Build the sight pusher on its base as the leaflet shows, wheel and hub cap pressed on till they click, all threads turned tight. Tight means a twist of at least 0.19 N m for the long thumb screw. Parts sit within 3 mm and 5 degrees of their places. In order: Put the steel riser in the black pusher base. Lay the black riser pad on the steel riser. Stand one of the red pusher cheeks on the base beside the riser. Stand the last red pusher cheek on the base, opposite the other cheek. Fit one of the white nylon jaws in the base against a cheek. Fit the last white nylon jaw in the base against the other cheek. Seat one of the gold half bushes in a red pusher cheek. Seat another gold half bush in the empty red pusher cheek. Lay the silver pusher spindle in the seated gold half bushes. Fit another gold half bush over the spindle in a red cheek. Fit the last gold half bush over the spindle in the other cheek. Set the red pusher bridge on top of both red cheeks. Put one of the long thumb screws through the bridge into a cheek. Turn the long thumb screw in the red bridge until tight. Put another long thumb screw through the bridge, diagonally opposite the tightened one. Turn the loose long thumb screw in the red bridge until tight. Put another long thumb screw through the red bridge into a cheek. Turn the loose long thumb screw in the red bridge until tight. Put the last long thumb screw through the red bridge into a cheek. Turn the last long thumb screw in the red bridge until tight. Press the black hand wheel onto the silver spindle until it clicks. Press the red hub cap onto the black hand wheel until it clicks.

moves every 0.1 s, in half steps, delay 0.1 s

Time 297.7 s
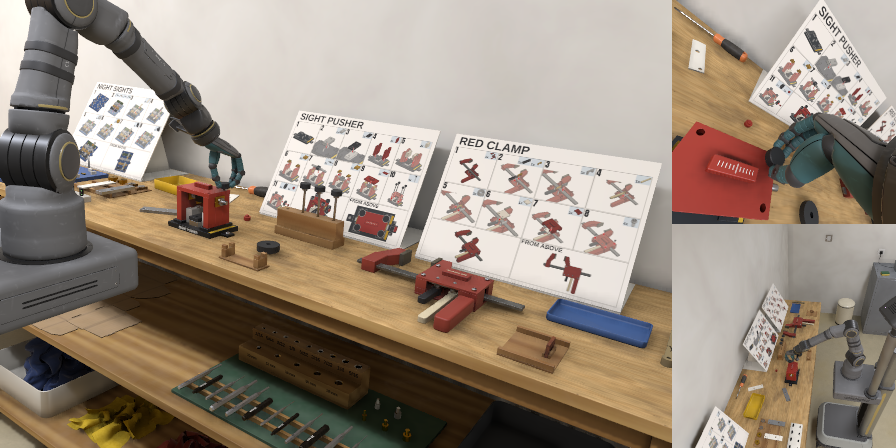C516 R439575577500600500583501556019t509523604i520556605m504553605e385486504

Rt502494500i500506500m500507500
Rt503494500i500504500m501508500
Rt503497500m501505500
hold
hold
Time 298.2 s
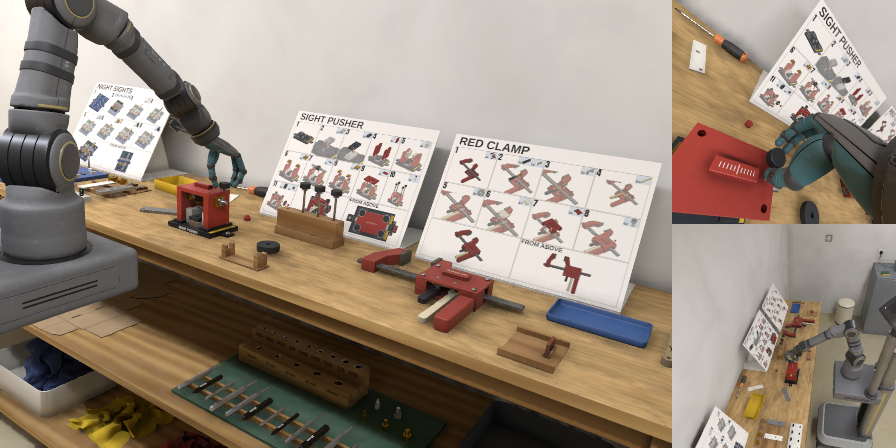C516 R439575577500600500583501556031t512518604i520560606m505561605e385486504

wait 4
R501502498
hold
hold
hold
R502488501t500497501i500503500m500503501
R504476501t500494501i500506500m500506501
R513458500500498500500t500495500m500505500
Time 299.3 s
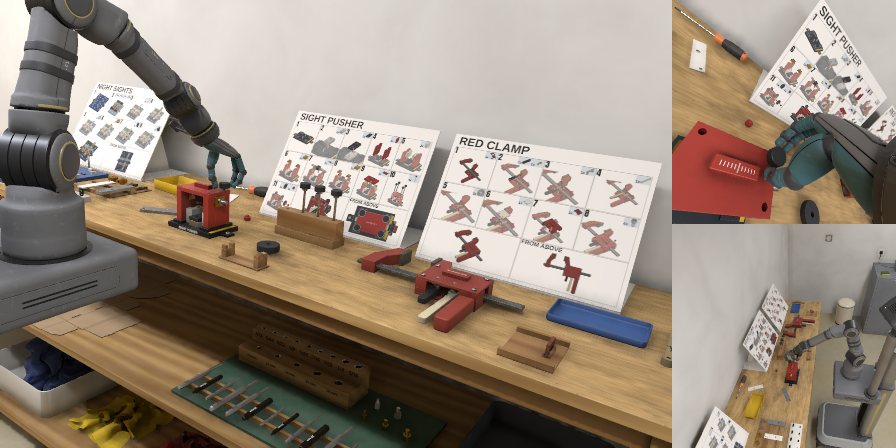C516 R439574577500600500583501556034t512516604i520562606m505563605e385485503

R528448498500496500500
R559452497500494500500
R589464495500494500500
R618480495500492500500
R631488493500492500500
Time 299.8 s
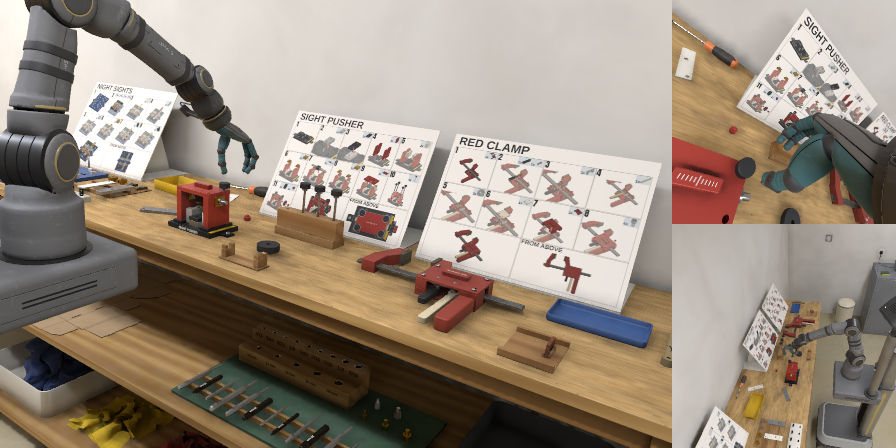C516 R448565577500600500581501559042t512512604i520566606m505566605e387485502

R638490493500492500500
R635486494501492498500
R623488494501492498500
R606494494501492498500
R573502494
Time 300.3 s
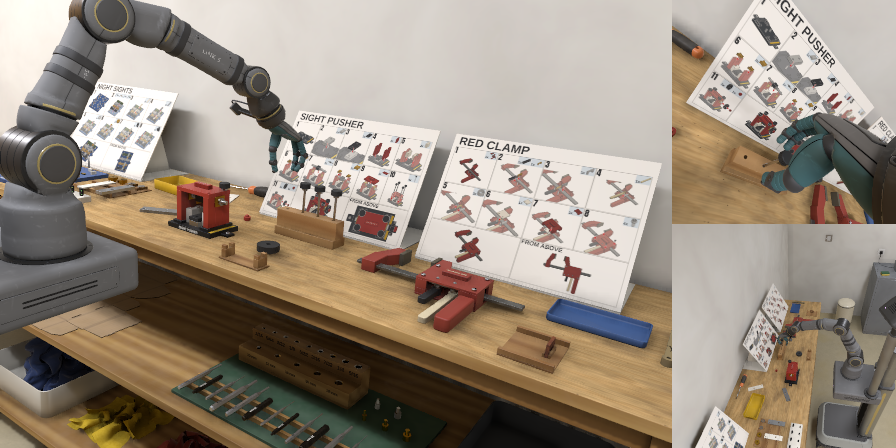C516 R476562575499600499577501563042t512512604i520566606m505567605e401491510

R543508496501496498500
hold
hold
hold
hold
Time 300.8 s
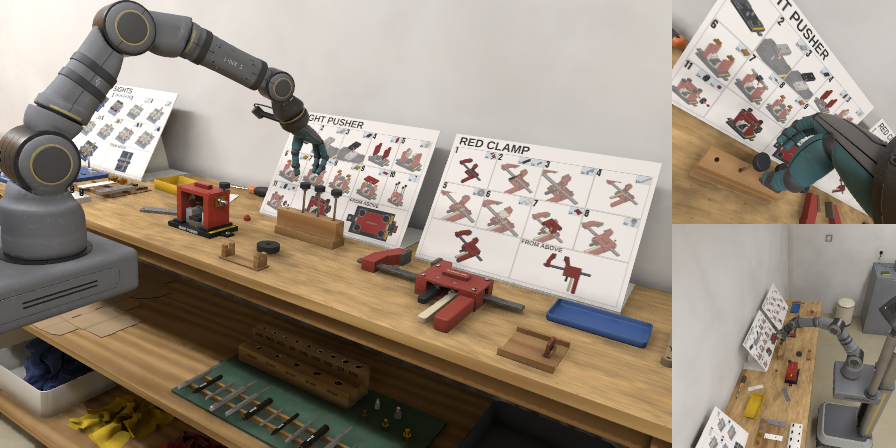C516 R486563574500600499575500566042t512512604i520566606m505567605e407495511

hold
R499504502
R499510502
R498520501502500501500
R498526501
R498530501
R499528502
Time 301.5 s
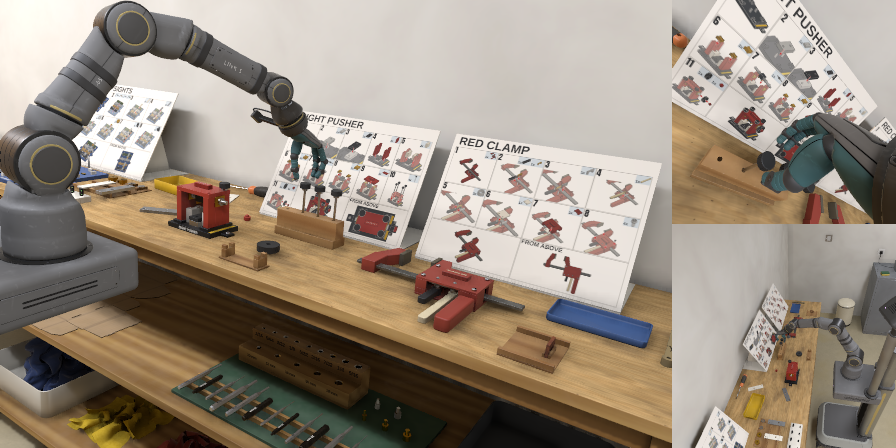C516 R486566575500600500575500566042t512512604i520566606m505567605e408495512

R500522500
R502514501
hold
hold
R501500498
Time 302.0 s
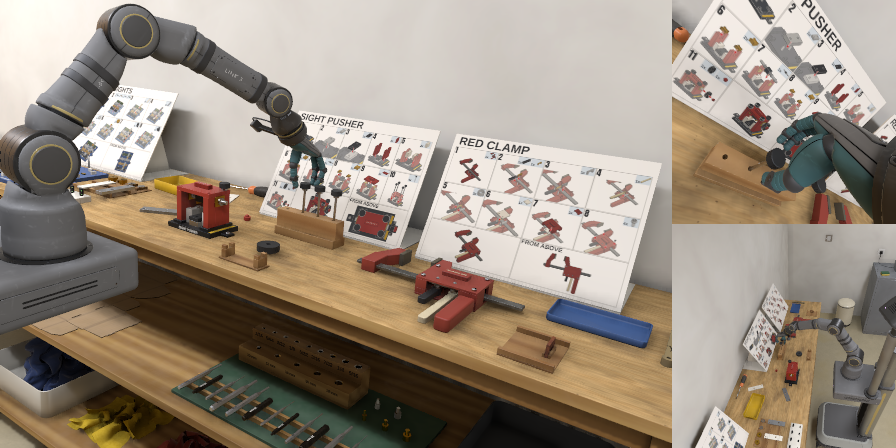C516 R486571575500600500575500566042t512512604i520566606m505567605e409496513

hold
hold
Rt500504500i500497500m500498500
Rt500506500i500495500m500495500
Ri500494500
Rt500504500i500494500m500495500
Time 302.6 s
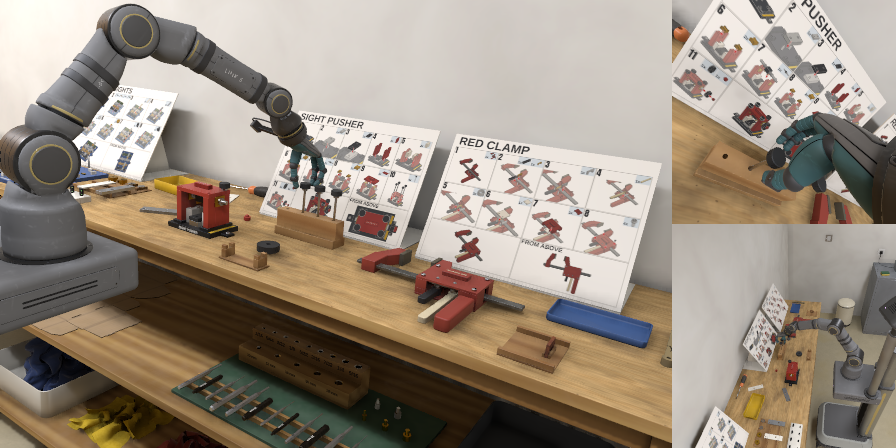C516 R486571575500600500575500566037t512515604i520564606m505565605e409496512

Rt500504500i500494500m500495500
Ri500494500m500495500
Rt500504500i500494500m500495500
Rt500504500i500494500m500495500
Rt500504500i500494500m500495500
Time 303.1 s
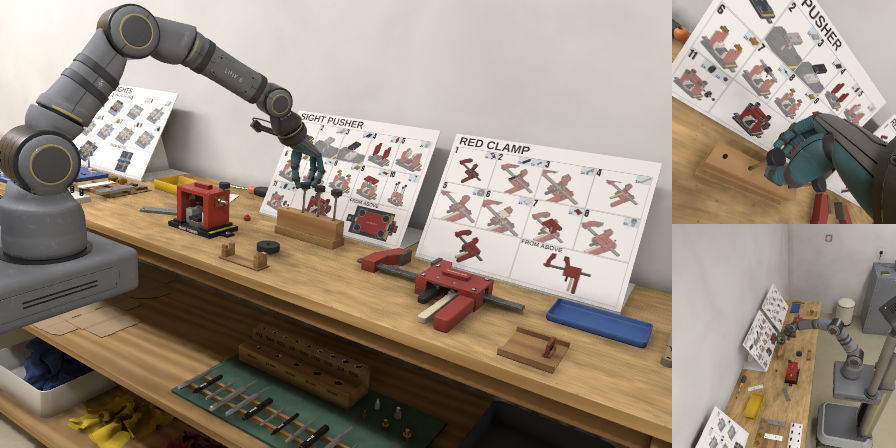C516 R486571575500600500575500566022t512521604i520554606m505556605e409496512

Rt500499500i499498499m500495500
Rt500501500i499497499m500499500
Rt501507499i499496499m500499499
Rt501514497i499494499m500498499
Rt502516496i499492498m500495498
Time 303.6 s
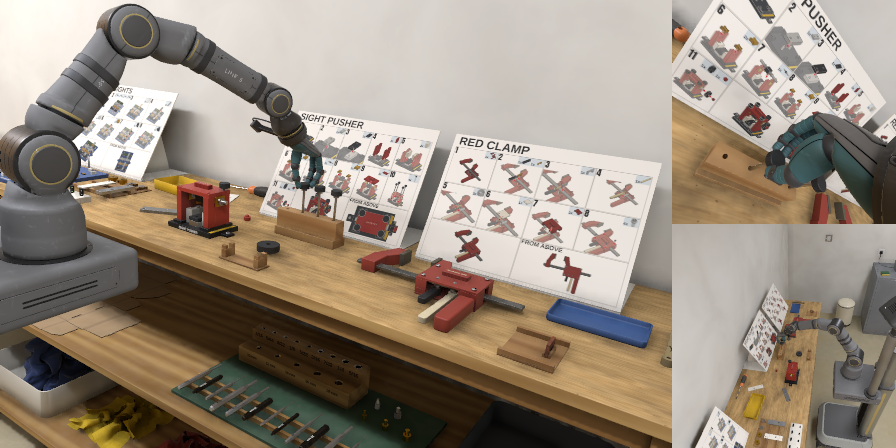C516 R486571575500600500575500566019t512521605i520551606m505553605e409496512

R500498500
R500490500t502515496i498490497m500493497
R500476500
R500454500
R497434497500498500500
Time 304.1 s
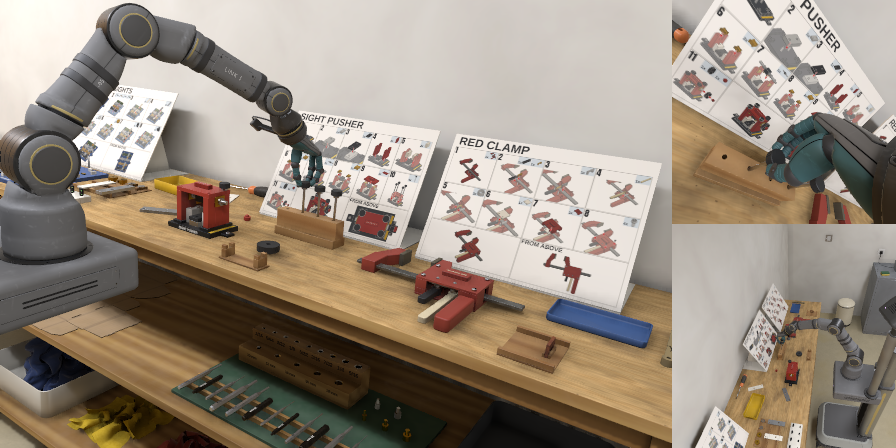C516 R486569575500600500575500566017t512522605i520551606m506553605e408496512

R483416489499490502500
R467408478499480502500
R448402466500470500500
R435404460500462500500
R426420460500458500500
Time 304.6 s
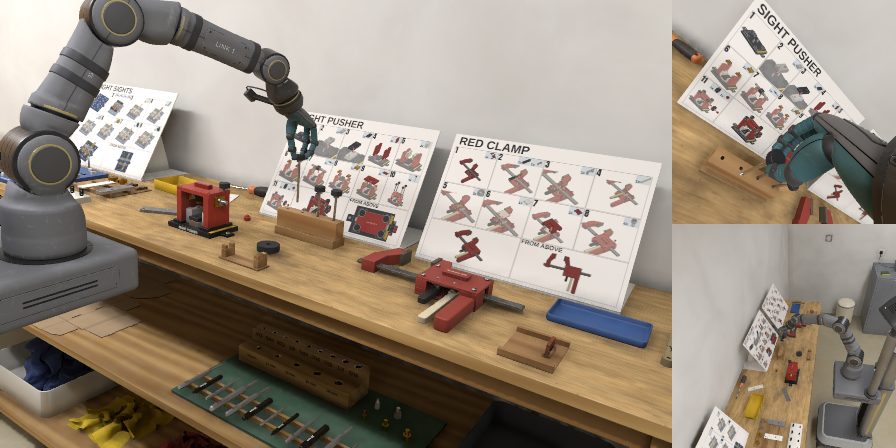C516 R481552572500600500569500573017t512522605i520551606m506553605e403490505

R421440462499454502500
R420466468499454502500
R421484472499452502500
R419498476499452502500
R421502479499452502500
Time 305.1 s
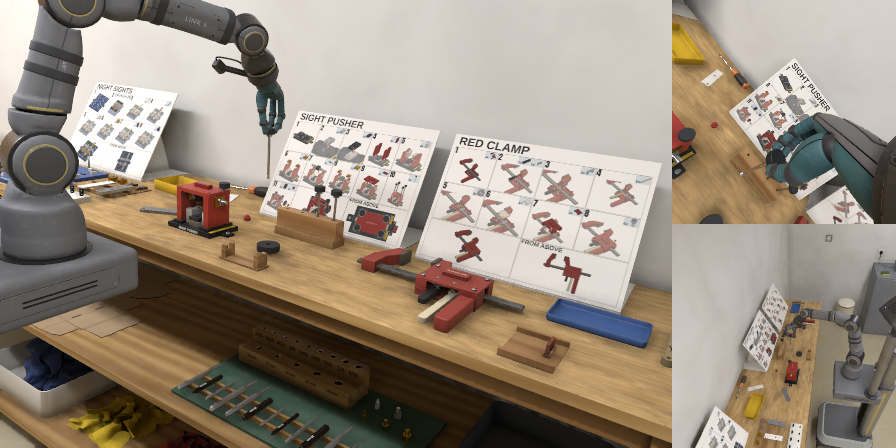C516 R463539564500600500541500591017t512522605i520551606m506553605e392484494

R419502484499452502500
R420500495499452502500
R420500510499452502500
R421500520499452502500
R423500529499452502500
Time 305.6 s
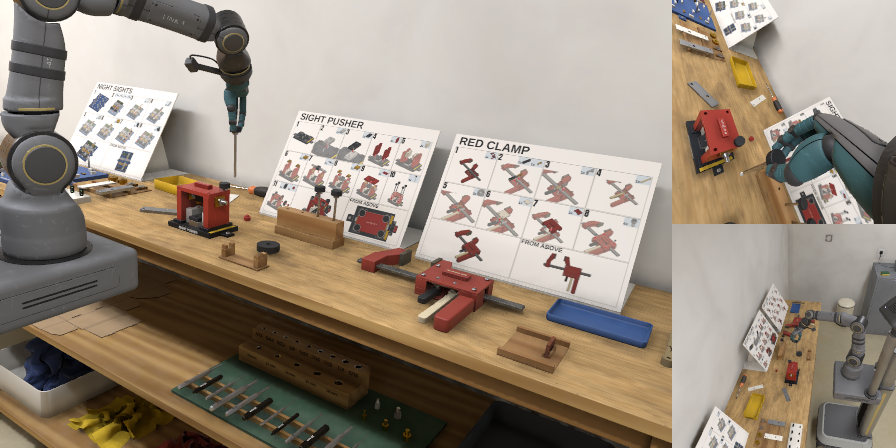C516 R445539562500600500505500600017t512522605i520551606m506553605e385483489

R424502532500452500500
R423504536500452500500
R424510540500452500500
R424518546499454502500
R426528551499454502500
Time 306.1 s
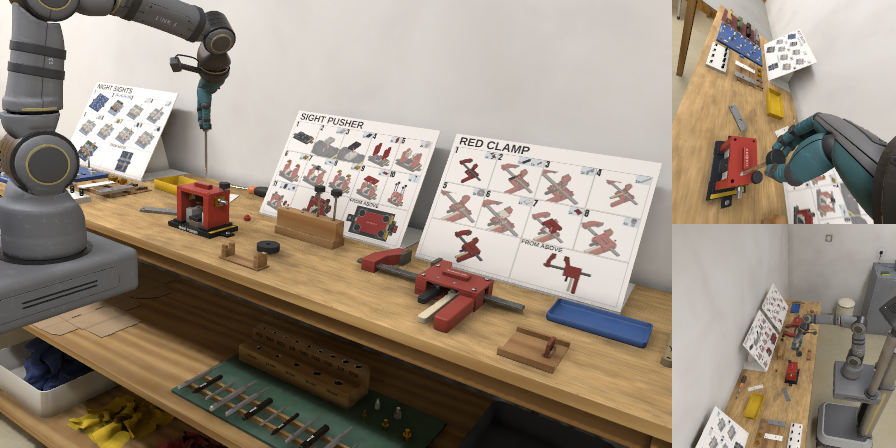C516 R428540569500600500469500595017t512522605i520551606m506553605e385483490

R435536550499460502500
R448538543500468500500
R467532528500480500500
R483524514500488500500
hold
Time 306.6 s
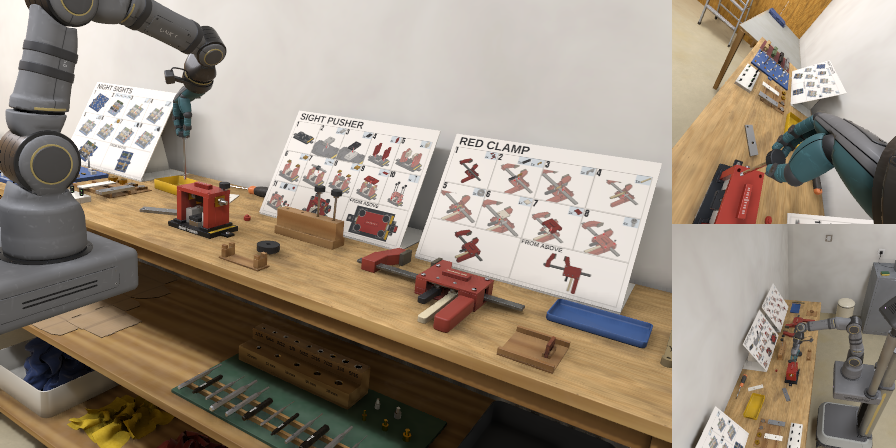C516 R414548579500600499442501582017t512522605i520551606m506553605e389484497

hold
R502500501
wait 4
R500502500501500502500
R500504500501500504500
R500506500
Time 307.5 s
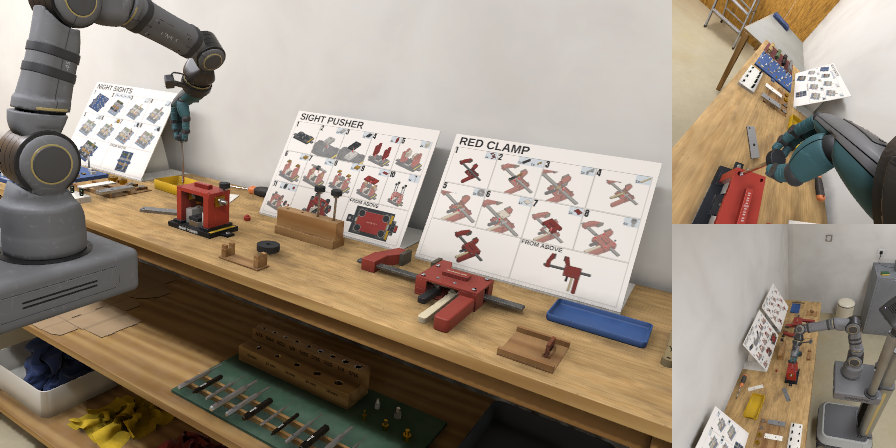C516 R413549580499600500441500581017t512522605i520551606m506553605e389485497

R502506501
hold
hold
Ri499492497m499494498
hold
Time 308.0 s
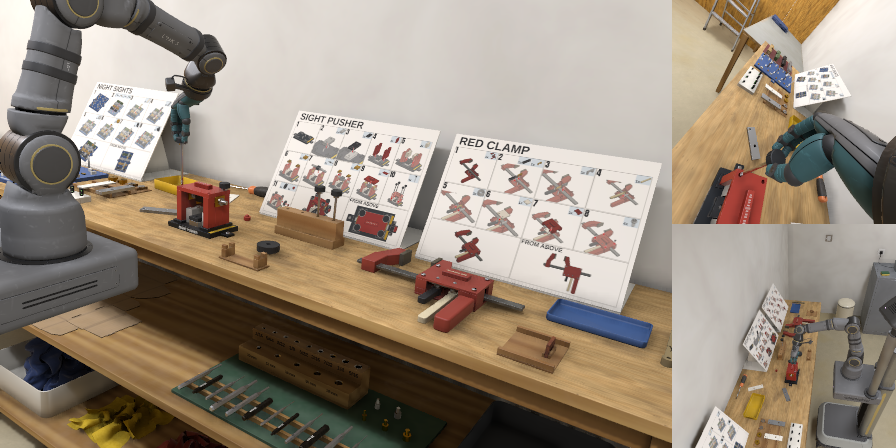C516 R413550580498600500441499581017t512522605i520551606m506553605e390485498

hold
R500502500
hold
R502506501
R502508501
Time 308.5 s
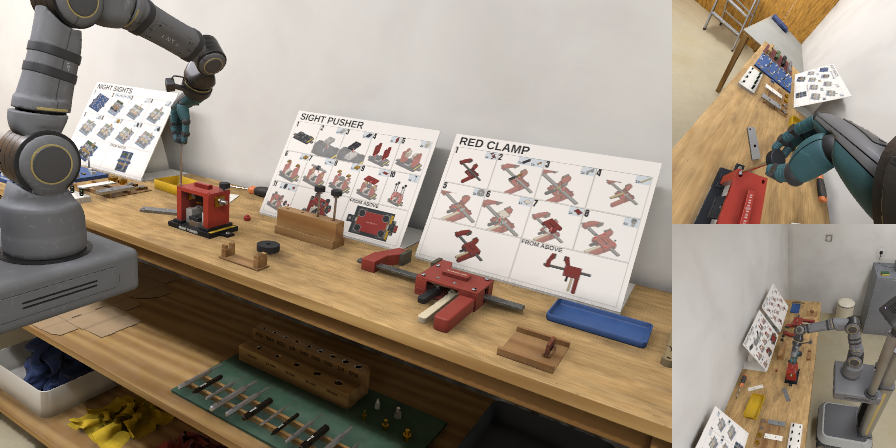C516 R413551580498600500441499581017t512522605i521551606m505552605e390485498

R502510499
R501508498
hold
R502508501
hold
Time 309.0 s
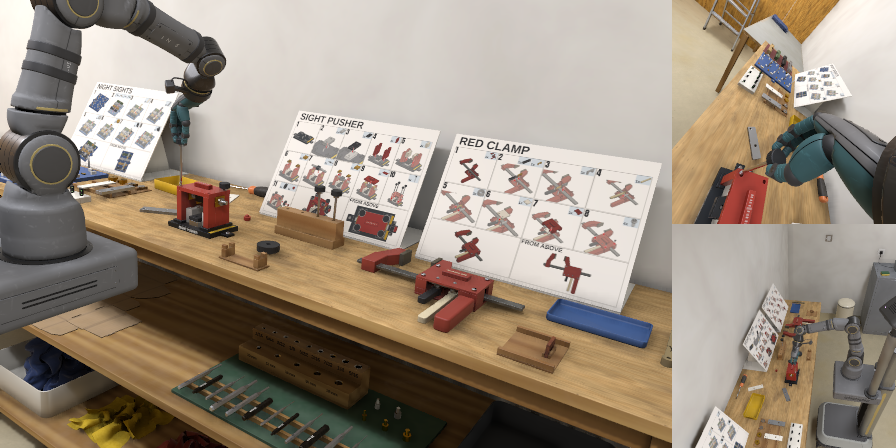C516 R413551580498600500441499581017t512522605i521551606m505552605e390485498

hold
R502504501
R502500501
R502494501
R501486498
R501484498
R501486498
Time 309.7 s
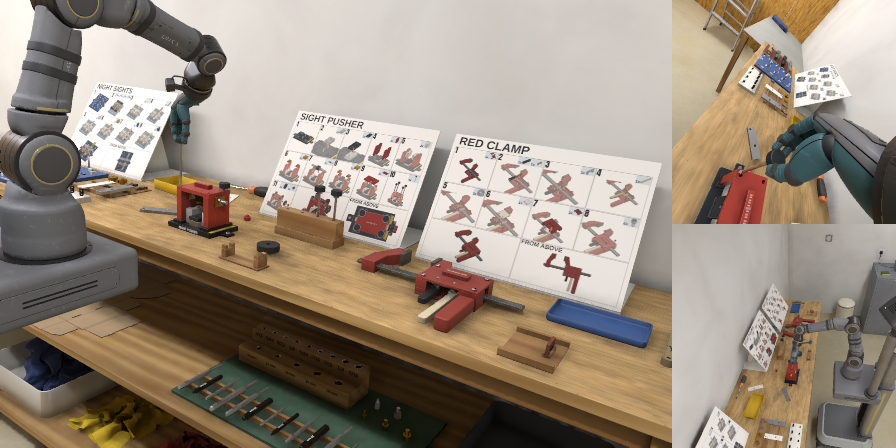C516 R413550580498600500441499581017t512522605i521551606m505552605e390485498

R502492501
hold
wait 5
R502504501503500497500
R502508501506500493500
R500508500
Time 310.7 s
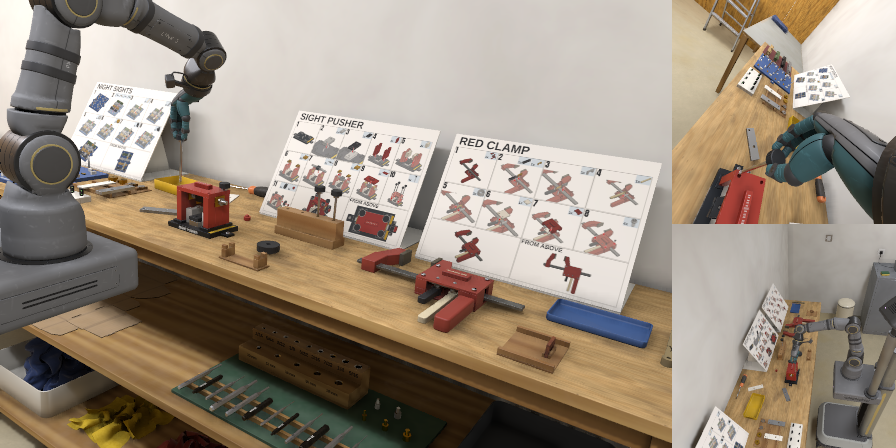C516 R413549580499600500441499581017t512522605i521551606m505552605e389485497

R501506498
hold
R502502501
hold
hold
hold
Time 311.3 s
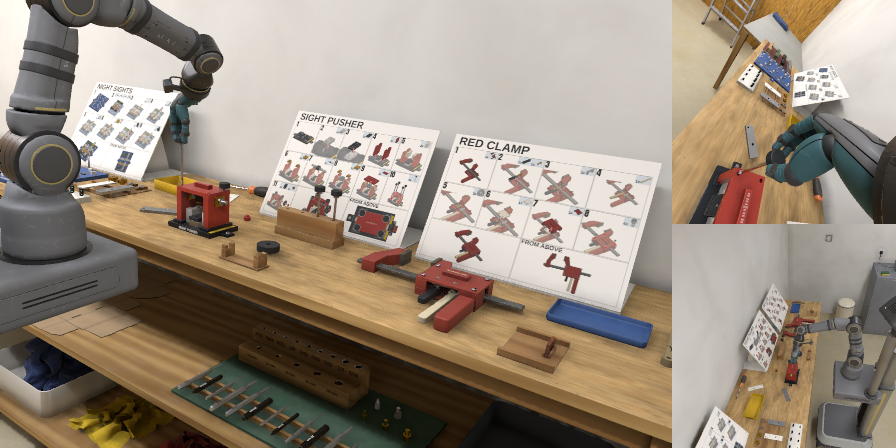C516 R413550580501600502441499581017t512522605i521551606m505552605e389484496

R502500499
hold
R501502498
R501504498
R501506498
R502508499
R502508501
R502506501
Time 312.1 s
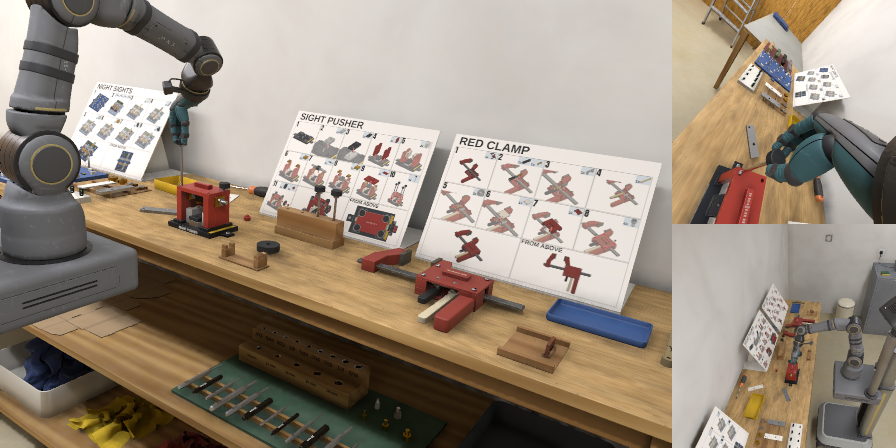C516 R413551579501600502441499581017t512522605i521551606m505552605e389484496

hold
hold
hold
R500502500
hold
R500506500
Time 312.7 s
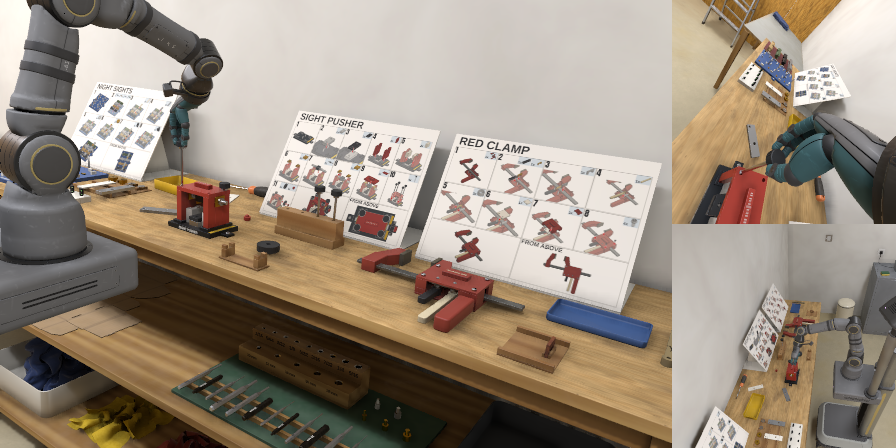C516 R413552579501600502441499581017t512522605i521551606m505552605e389484497

R502508501
R502510501
R502510501
hold
hold
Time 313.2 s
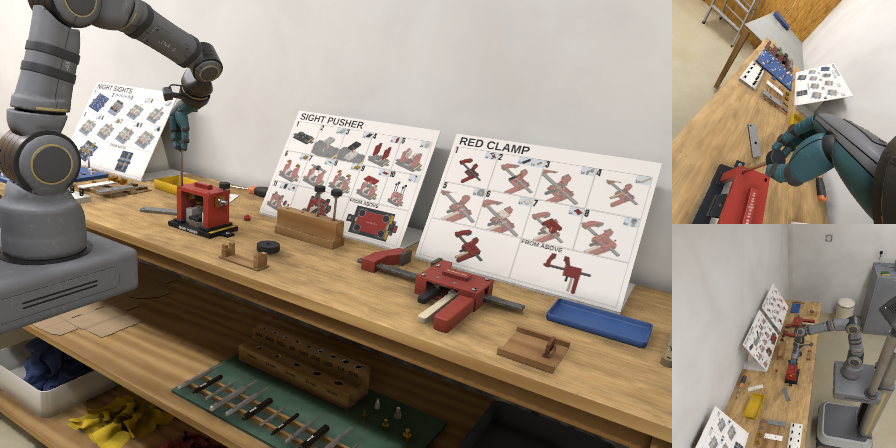C516 R413554579501600502441499581017t512522605i521551606m505552605e389485497

hold
hold
hold
hold
R502502499500494500500
R502506499500484500500
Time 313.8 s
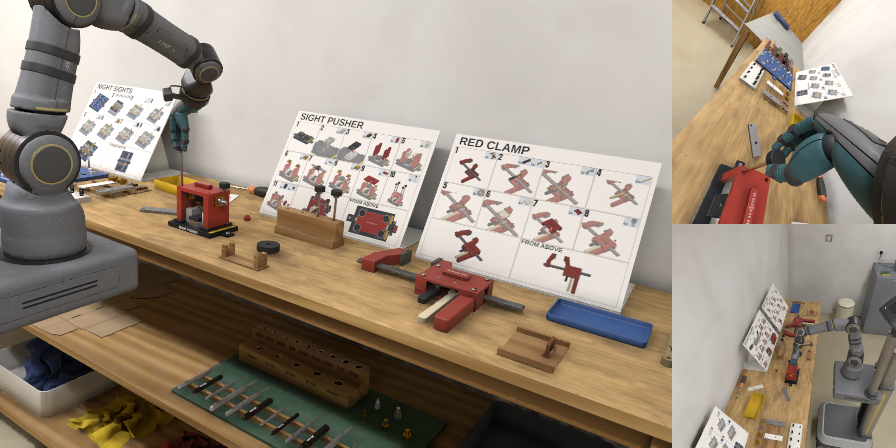C516 R413555579501600502441499581017t512522605i521551606m505552605e389485497

R502514499500472500500
R502518501500462500500
R500522500500456500500
R502522501500454500500
R500520500498456499500
